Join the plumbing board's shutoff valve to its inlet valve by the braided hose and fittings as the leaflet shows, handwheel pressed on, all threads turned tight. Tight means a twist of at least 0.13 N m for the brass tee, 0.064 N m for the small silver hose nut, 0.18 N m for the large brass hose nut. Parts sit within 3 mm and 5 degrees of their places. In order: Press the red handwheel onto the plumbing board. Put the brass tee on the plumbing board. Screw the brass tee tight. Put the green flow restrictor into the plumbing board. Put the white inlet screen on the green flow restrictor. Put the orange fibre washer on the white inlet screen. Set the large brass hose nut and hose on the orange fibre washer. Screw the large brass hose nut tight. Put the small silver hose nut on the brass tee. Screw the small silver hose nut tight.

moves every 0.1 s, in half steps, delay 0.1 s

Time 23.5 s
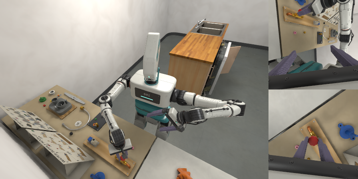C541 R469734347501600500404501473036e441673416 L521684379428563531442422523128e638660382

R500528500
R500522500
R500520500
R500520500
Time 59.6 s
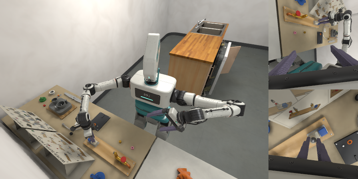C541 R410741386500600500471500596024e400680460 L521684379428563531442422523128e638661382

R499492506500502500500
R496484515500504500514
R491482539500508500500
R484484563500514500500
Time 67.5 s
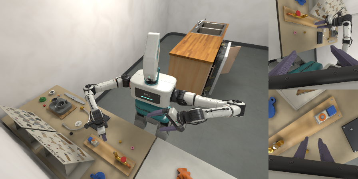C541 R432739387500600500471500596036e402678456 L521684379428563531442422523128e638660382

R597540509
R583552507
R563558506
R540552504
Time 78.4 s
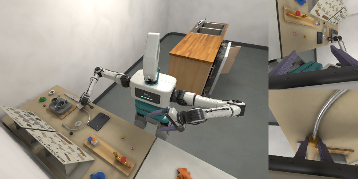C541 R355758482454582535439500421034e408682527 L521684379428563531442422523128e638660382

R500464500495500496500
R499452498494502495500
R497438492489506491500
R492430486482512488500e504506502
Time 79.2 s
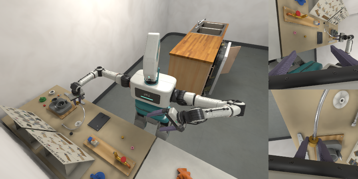C541 R352733477471594519425491434034e409682529 L521684379428563531442422523128e638660382

R476426463461534483500
R476426463462534485500
R478426462462534485500
R478426462462534485500
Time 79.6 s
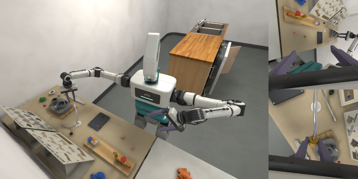C541 R347719470484599499411486456034e405680522 L521684379428563531442422523128e638660382

R476426463462534485500
R476426463462534485500
R477426465462534485500
R480428465462532485500
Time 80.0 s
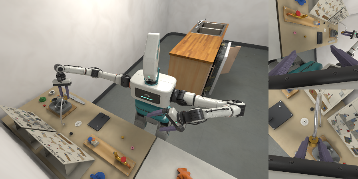C541 R342703462493596474402488484034e401676515 L521684379428563531442422523128e638661382

R497438465468524486500
R520450469473514490500
R549468475480502492500
R575482478485488493500
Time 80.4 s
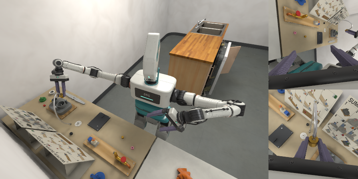C541 R343689454496587451400498505034e401674512 L521684379428563531442422523128e638661382

R597494480489478495500
R608500482493472497500
R613504483496468498500
R615506482496468498500
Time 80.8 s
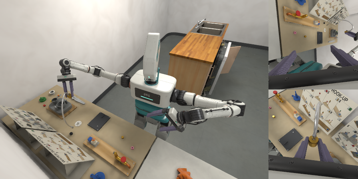C541 R364688449506584445401500489034e405678522 L521684379428563531442422523128e638660382

R615506482495468496500e515518528 Le499500498
R613504483495468496500e512518521
R610504475496468498500e508512511
R606508466496468498500
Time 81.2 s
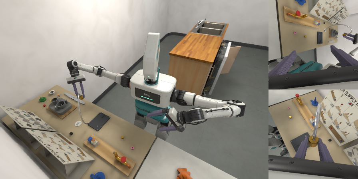C541 R388689445519582446406500467034e408682528 L521684379428563531442422523128e638660382

R598510452495468496500
R590512441495470496500
R585512430495470496500
R583514424497470495500
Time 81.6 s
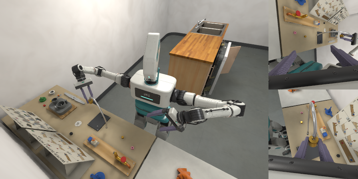C541 R409691434532580449415500447034e407681527 L521684379428563531442422523128e638661382

R581514420497470495500
R580514419495470496500
R580514419495472496500e476474429
R579514422496472498500e478474425
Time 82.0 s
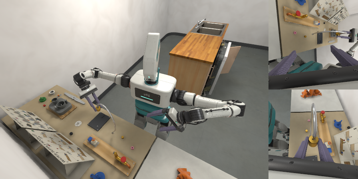C541 R424693418543578455427501431034e401676514 L521684379428563531442422523128e638661382

R574516425494474499500e483478424
R567524432495476496500e488486428
R549536448495482496500
R529546462496486498500
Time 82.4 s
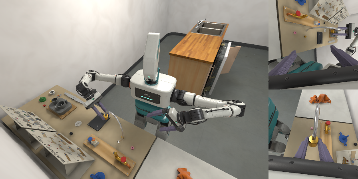C541 R440697402553576463442500418034e397672498 L521684379428563531442422523128e638661382

R501552474497492495500
R474554481494496492500
R452550485492498489500
R441544483492498486500
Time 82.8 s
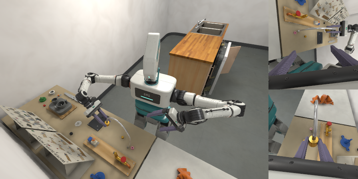C541 R440709396559572465449500414034e396675493 L521684379428563531442422523128e638661382

R433540479491496484500
R429540477491496484500
R428540478491498484500
R432538477494498487500
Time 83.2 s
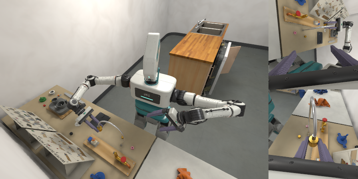C541 R427717392568563462451501413034e396680491 L521684379428563531442422523128e638661382

R441540476494498492500e500516456
R451540476497500495500e503512459
R464538481e503512466
R476534487e502512472
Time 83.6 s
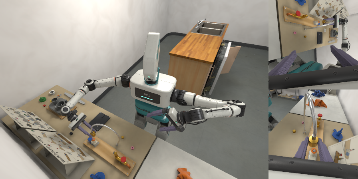C541 R413727386573556461452501412034e396684482 L521684379428563531442422523128e638660382

R487524492
R495516496
hold
hold
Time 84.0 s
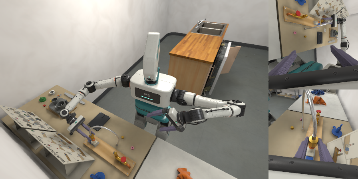C541 R411732385573556461452501412034e397686478 L521684379428563531442422523128e638660382

hold
hold
R501504502
R501510502
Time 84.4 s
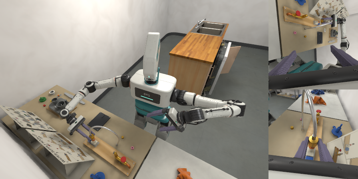C541 R411732385573556460452501412034e397686478 L521684379428563531442422523128e638660382

R503518500
R503522500502500499500
R503522500
R501520502
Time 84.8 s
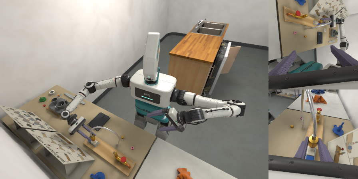C541 R411736385573556461452501412034e397688478 L521684379428563531442422523128e638660382

R501518502
R500516500
R499512498
R500508500
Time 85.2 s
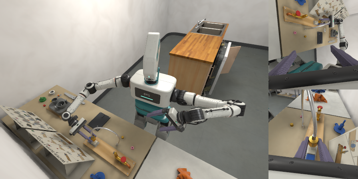C541 R411740385573556461452501412034e397689477 L521684379428563531442422523128e638660382

R501504502
hold
hold
R500504500500520500500
R500504500500540500500
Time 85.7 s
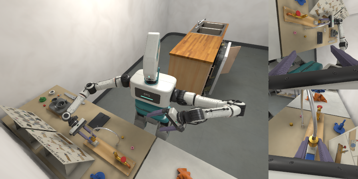C541 R411740385573556460452501412034e397690477 L521684379428563531442422523128e638660382

R499504498502548499500e499480594
R497504500502548499500
R497504500503548500500
R498504501502548499500
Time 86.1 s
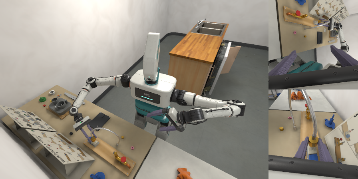C541 R411740385555556438425501434034e397687496 L521684379428563531442422523128e638661382

R498504501502548499500
R498506501503546500500
R498504501502538499500
R498504501502530499500
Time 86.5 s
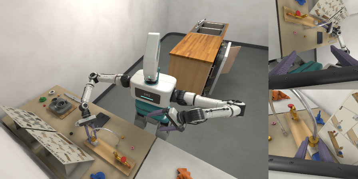C541 R410740384532556424408501461034e399684509 L521684379428563531442422523128e638661382

R500504503502528499500
R500506503502528499500
R500506503502526499500
R501506502502524499500
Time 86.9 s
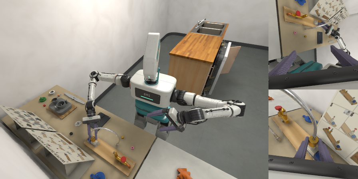C541 R410740384510556418401501488034e400683512 L521684379428563531442422523128e638661382

R501506502502526499500
R500506503502534499500
R500506503502538499510
R500504503502528499508
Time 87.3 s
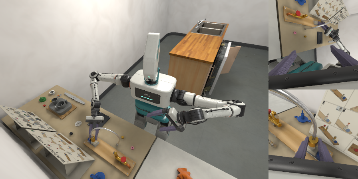C541 R410740384495556417400501506034e400684511 L521684379428563531442422523128e638661382

hold
hold
hold
R500504497493500500500
